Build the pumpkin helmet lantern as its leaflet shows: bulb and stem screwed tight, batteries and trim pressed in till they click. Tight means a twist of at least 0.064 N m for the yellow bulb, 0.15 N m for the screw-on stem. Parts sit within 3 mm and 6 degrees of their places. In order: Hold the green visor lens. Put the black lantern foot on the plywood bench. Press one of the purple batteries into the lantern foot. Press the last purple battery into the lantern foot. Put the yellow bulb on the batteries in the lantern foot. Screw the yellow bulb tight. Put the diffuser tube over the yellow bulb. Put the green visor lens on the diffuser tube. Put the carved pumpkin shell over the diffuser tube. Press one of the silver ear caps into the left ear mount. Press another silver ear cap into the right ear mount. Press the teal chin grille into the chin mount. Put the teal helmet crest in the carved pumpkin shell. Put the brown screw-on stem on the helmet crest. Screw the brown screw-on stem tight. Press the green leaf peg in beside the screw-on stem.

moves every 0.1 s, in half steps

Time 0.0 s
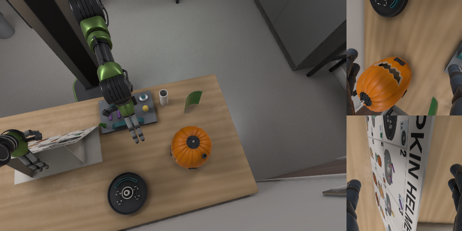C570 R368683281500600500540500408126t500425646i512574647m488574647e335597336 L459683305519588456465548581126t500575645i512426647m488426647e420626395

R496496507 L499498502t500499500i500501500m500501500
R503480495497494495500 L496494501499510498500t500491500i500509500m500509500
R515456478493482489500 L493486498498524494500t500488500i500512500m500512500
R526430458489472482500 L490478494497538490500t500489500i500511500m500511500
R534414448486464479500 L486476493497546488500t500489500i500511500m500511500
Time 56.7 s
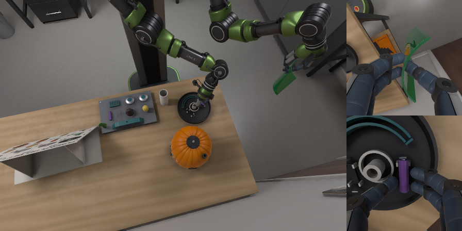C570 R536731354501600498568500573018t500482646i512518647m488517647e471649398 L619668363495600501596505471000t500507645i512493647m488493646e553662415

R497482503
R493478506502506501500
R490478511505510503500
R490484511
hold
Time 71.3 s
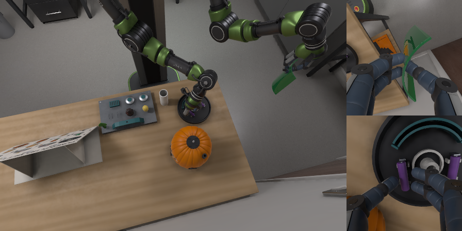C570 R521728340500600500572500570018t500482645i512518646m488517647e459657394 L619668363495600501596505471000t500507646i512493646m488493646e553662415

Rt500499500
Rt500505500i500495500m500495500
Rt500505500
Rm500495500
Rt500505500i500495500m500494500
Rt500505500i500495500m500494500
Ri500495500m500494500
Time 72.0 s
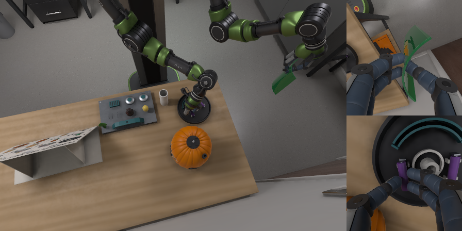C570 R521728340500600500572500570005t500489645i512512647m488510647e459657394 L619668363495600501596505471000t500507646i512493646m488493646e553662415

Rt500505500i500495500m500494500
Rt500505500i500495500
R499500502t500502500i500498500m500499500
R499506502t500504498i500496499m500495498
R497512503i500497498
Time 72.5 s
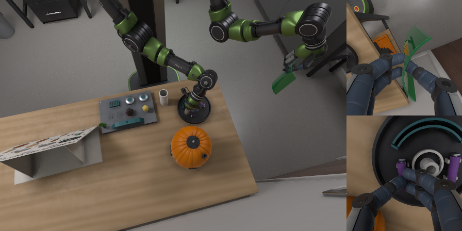C570 R521728340500600500572500570000t500494645i512506647m488505647e459657394 L619668363495600501596505471000t500507646i512493646m488493646e553662415

R496516501t500503498
R496518501
R496520501
R496518501
hold
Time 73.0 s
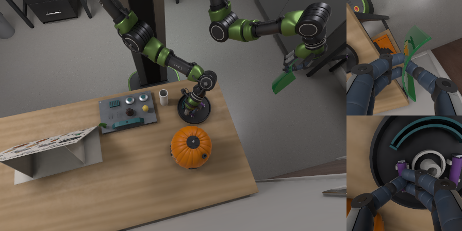C570 R521730340500600500572500570000t500495644i512505645m488505647e460656394 L619668364495600501596505471000t500507646i512493646m488493646e553662415

hold
hold
hold
R494496502t500501500i500501500m500498499
R490476501t500490501i500511501m500508500
R469456500t500479501i500518501m500520500
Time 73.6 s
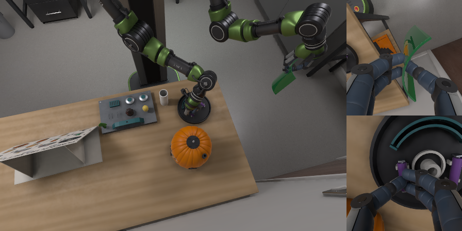C570 R521730340500600500572500570000t500494644i512507645m488506646e459656394 L619668363495600501596505471000t500507646i512493646m488493646e553662415

R443440496t500476501i500523501m500522500
R405444494m500519500
R375456487
R353462483m500505500
R347462482
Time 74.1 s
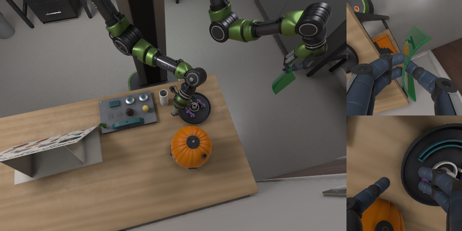C570 R505721338500600500572500570042t500470645i512529647m488529647e445666398 L619668364495600501596505471000t500507646i512493646m488493646e553662415

R344462489
R343464502
R342474520
R346482536
R363488544
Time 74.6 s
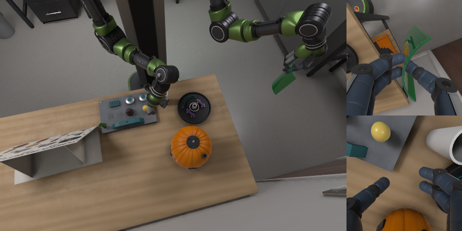C570 R476715338501600500572500570043t500470645i512530647m488529647e425673408 L619668363495600501596505471000t500507646i512493646m488493646e553662415

R384488545501502502500
R422490533
R456494520
hold
hold
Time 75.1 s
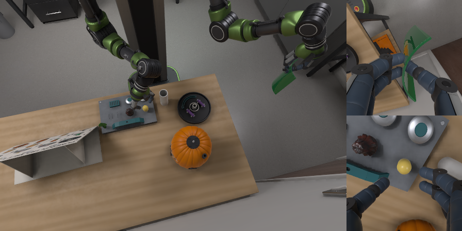C570 R461714344500600500572500569043t500470645i512530647m488529647e414675417 L619668363495600501596505471000t500507646i512493646m488493646e553662415

hold
hold
L497496503
R497488503e500490500 L497486503e500488500
R498472501e502472499 L497470503e499472498
R498454501e502456499 L498452501e501454498
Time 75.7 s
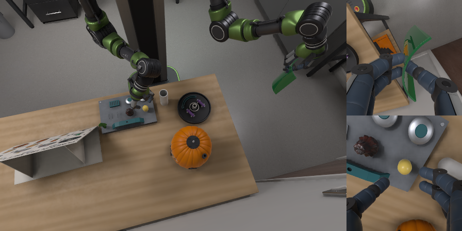C570 R461712344500600500572500569043t500470645i512530647m488529647e414674417 L619666363495600501596505471000t500507646i512493646m488493646e553661415

R498442501e501446498 L498440501e501444498
R499442502e500442500 L496440501e499442498
R499452502e500450500 L497450503e500450500
hold
hold
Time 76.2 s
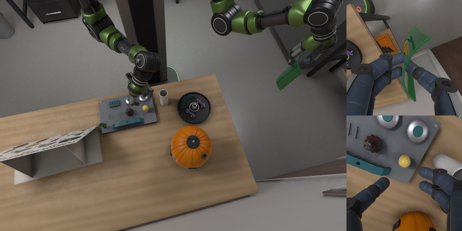C570 R461703344500600500572500569043t500470645i512530647m488529647e414665417 L619657363495600501596505471000t500507646i512493646m488493646e553651415

hold
hold
R496518501
R496538501
R494554502500498500500
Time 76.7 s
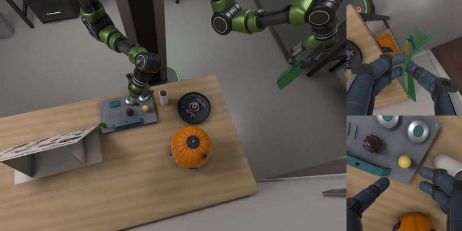C570 R461706344500600500572500569043t500470645i512530647m488529647e414664417 L619656363495600501596505471000t500507646i512493646m488493646e553651415

R496556501
R496542501
R498524501498500499500
hold
hold
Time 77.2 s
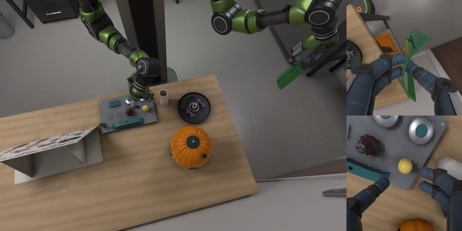C570 R460712344500600500572500570043t500470645i512530647m488529647e413664418 L619656363495600501596505471000t500507646i512493646m488493646e553651415

hold
hold
R498524501
R498550501502500499500 Lt500491496i500506498
R499566502
R499566502
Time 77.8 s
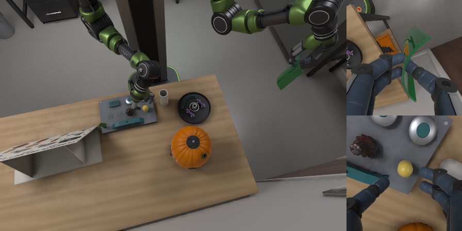C570 R461718344500600500572500570043t500470645i512530647m488529647e413664418 L619656363495600501596505471000t500507646i512493647m488493646e553651415

R497556503
R497544503
R496532501
R498524501
R498514501
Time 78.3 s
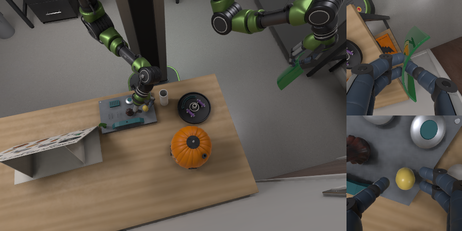C570 R460726344500600501572500570043t500470645i512530647m488529647e413664418 L619656363495600501596505471000t500507646i512493647m488493646e553651415

hold
hold
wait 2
Rt500504500i500495500m500495500
hold
Rt500505500i500495500
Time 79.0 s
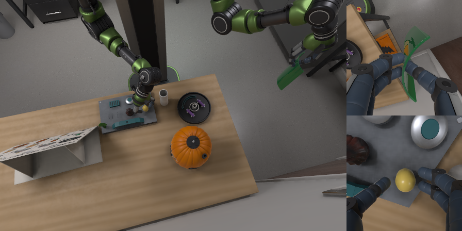C570 R460727344500600500572500570037t500472645i512527647m488526647e413664418 L619656363495600501596505471000t500507646i512493647m488493646e553651415

Rt500504500i500495500m500495500
Rt500504500i500495500m500495500
Rt500504500i500495500m500495500
Rt500504500i500495500m500495500
Rt500504500i500495500m500495500
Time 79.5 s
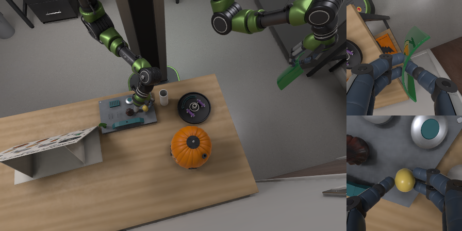C570 R460727344500600500572500570025t500478645i512520647m488520647e413664418 L619656363495600501596505471000t500507646i512493647m488493646e553651415

Rt500499500i500495500m500495500
Rt500503499i500498499m500498499
Rt500509497i500494498m500494498
Rt500516494i500491496m500491496
R498492501t500517494i500489496m500489496
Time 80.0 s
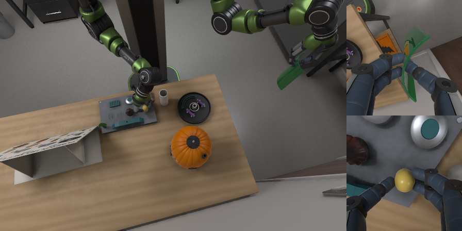C570 R460727344500600500572500570022t500479645i512518646m488518646e413664418 L619656363495600501596505471000t500507646i512493647m488493646e553651415

R498476501i500488496m500488496
R504458499500496500500
R514440496500488500500t500514495
R529436492500476500500
R545444490502464499500
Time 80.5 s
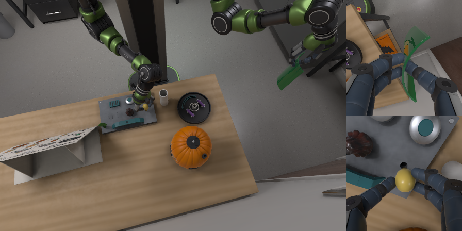C570 R462720343500600500568500573021t500480644i512518646m488518646e414664418 L619656363495600501596505471000t500507646i512493647m488493646e553651415

R557458487502454499500
R565470487502448499500
R567478489502446499500
R568482491502446499500
R568486493501446498500
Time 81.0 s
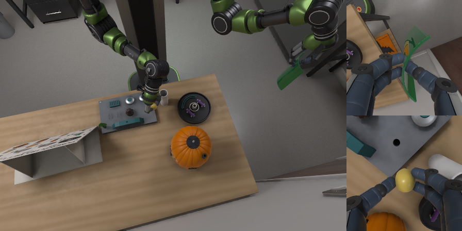C570 R474714341499600502542498591021t500480644i512518646m488518646e418664414 L619656363495600501596505471000t500507646i512493647m488493646e553651415

R569486494501446498500
R569490496500446500500
R570488498500448500500
R573490502500446500500
R573488504501446498500
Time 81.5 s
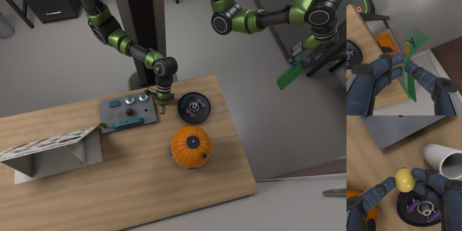C570 R488712340498600503508498600021t500480644i512518646m488518646e423663411 L619656363495600501596505471000t500507646i512493647m488493646e553651415

R574488508501446498500
R575488509501446498500
R576488513499448498500
R579488517499446498500
R580486521499446498500
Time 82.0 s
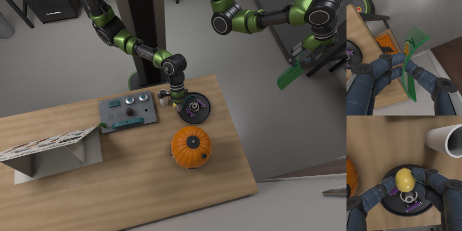C570 R502710342498600503473497596021t500480644i512518646m488518646e429661408 L619656363495600501596505471000t500507646i512493647m488493646e553651415

R582486522499446498500
R583484526499446496500
R586486529499448496500
R584496530498450494500
R576518530498454494500
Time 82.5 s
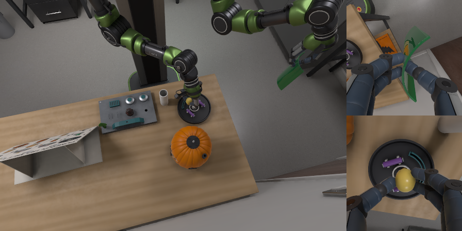C570 R519708346498600501442498581021t500480644i512518646m488518646e436659405 L619656363495600501596505471000t500507646i512493647m488493646e553651415

R558538526498464494500
R536554518
R517552510
R505536505499496498500
hold
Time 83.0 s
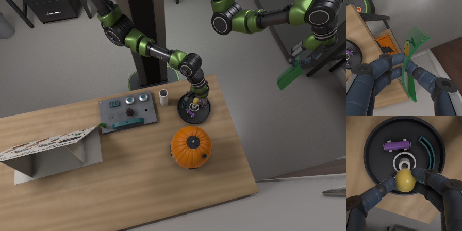C570 R527716349500600501430499571021t500480644i512518646m488518646e439658405 L619656363495600501596505471000t500507646i512493647m488493646e553651415

hold
hold
R496500501
hold
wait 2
Ri500487495m500487495 Lt500492496i500507496
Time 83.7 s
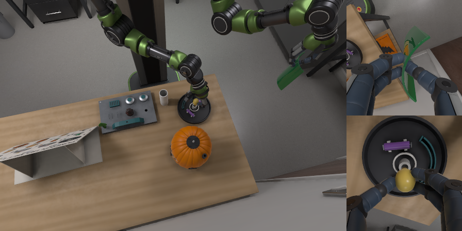C570 R526717349500600501430500571021t500480644i512518646m488518646e439658405 L619656363495600501596505471000t500507646i512493647m488493646e553651415

hold
hold
R496502499
R496504499
R496508499
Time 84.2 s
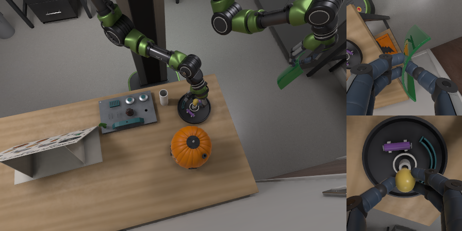C570 R526718349500600501430500571021t500480644i512518646m488518646e439658405 L619656363495600501596505471000t500507645i512493646m488493646e553651415

R496510501
R496510501
R496510501
hold
R498506501
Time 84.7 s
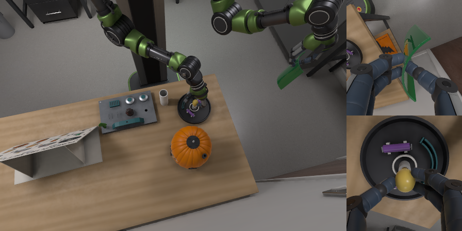C570 R526720349500600501430500571021t500480644i512518646m488518646e439658405 L619656363495600501596505471000t500507645i512493646m488493646e553651415

hold
hold
hold
R498498501498528501500t500513496i500488496m500488496
R498498501498558501500
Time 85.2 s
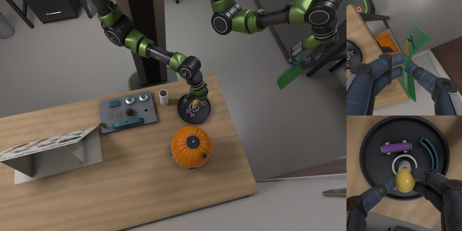C570 R526720349500600501434499575021t500480645i512518646m488518646e439658405 L619656364495600501596505471000t500507645i512493646m488493646e553651415

R496498501499596502500t500512496i500489496m500489496
R496498499498622501500
R496498499498640501500t500512496
R496498499498650501500i500490497
R496498501498654501500
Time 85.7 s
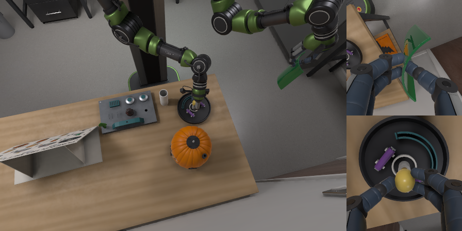C570 R526720349500600502508498600021t500480645i512518646m488518646e448654403 L619656363495600501596505471000t500507645i512493646m488493646e553651415

R496498501498654501500
R496498501498654501500
R496498501499654502500
R495498503499654502500 Li500506498
R495498503499646504500t500511497m500490497
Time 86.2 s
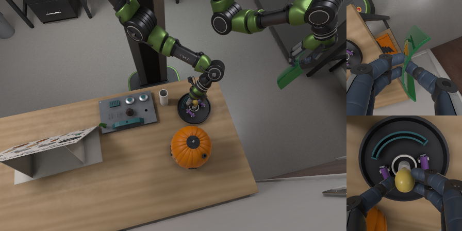C570 R526720349501600501588499547021t500480645i512518646m488518646e465641395 L619656363495600501596505471000t500507645i512493646m488493646e553651415

R495498503501610504500
R494498502501566502500
R494498502
hold
hold
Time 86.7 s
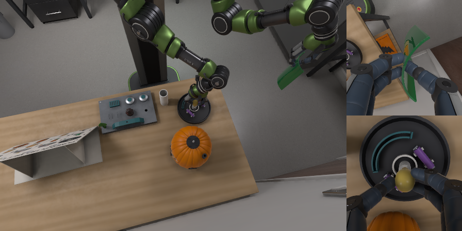C570 R526720349500600500599500510021t500480645i512518646m488518646e472632389 L619656364495600501596505471000t500507645i512492646m488493646e553651415

hold
R497498503491502498500t500508497i500492497m500492497
R495498505483500496500t500503499i500497499m500497499
R495498505483476496500t500499500i500501500m500501500
R495498503487446499500t500498500i500502500m500502500
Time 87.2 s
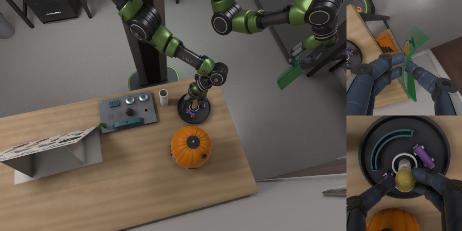C570 R526720349501600494599500514024t500479645i512519646m488519647e469636392 L619656363495600501596505471000t500507645i512492646m488493646e553651415

R496498501493414504500t500497500i500503500m500503500
R498498501496390507500
R498498501496376509500t500498500
R498498501497370511500i500502500m500502500
R496498501495366512500
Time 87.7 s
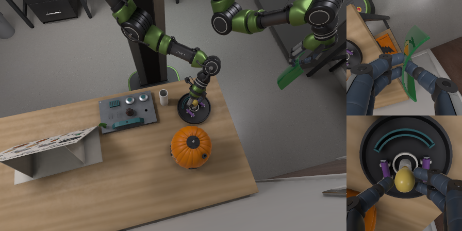C570 R526721349502600493565504576029t500476645i512522646m488522647e460647400 L619656363495600501596505471000t500507645i512492646m488493646e553651415

R496498501495366512500
R496498501495366512500
R498496501494366510500
R498496501494366510500
R498496501494366510500
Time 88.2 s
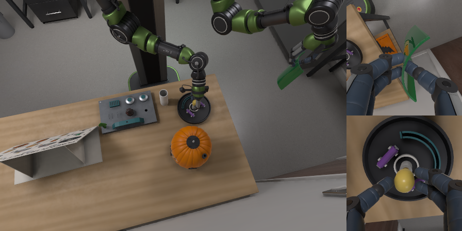C570 R526721349501600493482507598030t500476645i512523646m488523647e445656406 L619656363495600501596505471000t500507645i512492646m488493646e553651415

R498498501496366509500
R498498501496372507500
R499496498495404503500
hold
hold
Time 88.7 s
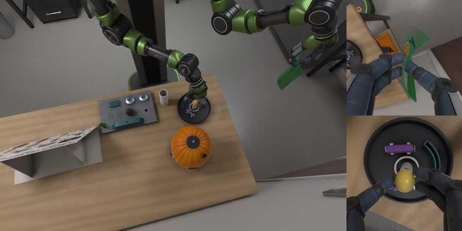C570 R526720349502600491425507566031t500476645i512523646m488523647e436659407 L619656363495600501596505471000t500507645i512492646m488493646e553651415

hold
hold
hold
hold
R496500501502516499500t500503500i500496500m500496500
R496500501501536498500t500504500i500495500m500495500
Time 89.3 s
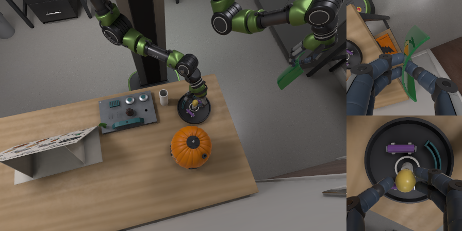C570 R526720349502600491426507567028t500477645i512522646m488522647e436659407 L619656363495600501596505471000t500507645i512492646m488493646e553651415

R497500503503570495500
R497498503502602491500t500504500i500495500m500495500
R496498501501628489500t500499500i500495500m500500499
R496498501501646487500t500502500i500499500m500499500
R496498501501654487500t500507498i500497499m500496499
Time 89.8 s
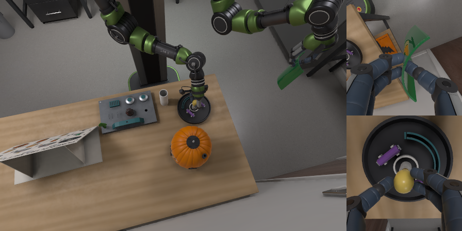C570 R525721349501600493488507599024t500477646i512517647m488519646e443657407 L619656363495600501596505471000t500507645i512492646m488493646e553651415

R498498499501658487500t500513495i500494497m500491497
R498498501501658487500t500515495i500493497m500490497
R498496501501660489500i500493497m500490496
R497496503501660489500i500492498m500489497
R496496501501660489500
